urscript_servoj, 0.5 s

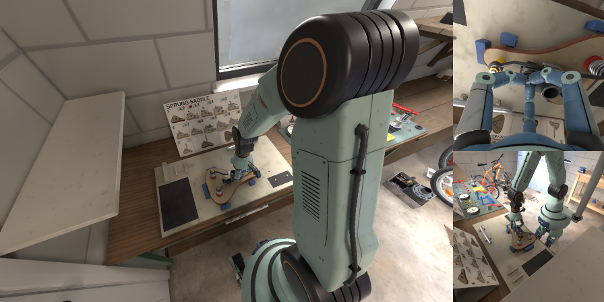R joints 2 18 127 0 28 -77, 366 -15 93, 0 0 -100, 26 96 -1, 7, tips 0 -12 133, 12 3 132, -8 8 132. Torso joints 283. Base. Head -22 51. Camera 43 182 709, 59 -23 -77, -37 -93 0
servoj([0.0356, 0.3140, 2.2086, -0.0004, 0.4932, -1.3404])
rq_move(242)
set_thumb([0.000, -0.012, 0.133])
set_index([0.012, 0.003, 0.132])
set_middle([-0.008, 0.008, 0.132])
set_torso([0.283])
set_base([0.000, 0.000, 0.0000])
set_head([-0.3761, 0.8860])

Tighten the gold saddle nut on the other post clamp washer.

servoj([0.0353, 0.3150, 2.2100, -0.0014, 0.4897, -1.5108])
rq_move(234)
set_thumb([0.000, -0.015, 0.133])
set_index([0.015, 0.005, 0.133])
set_middle([-0.011, 0.009, 0.133])
set_head([-0.3747, 0.8864])
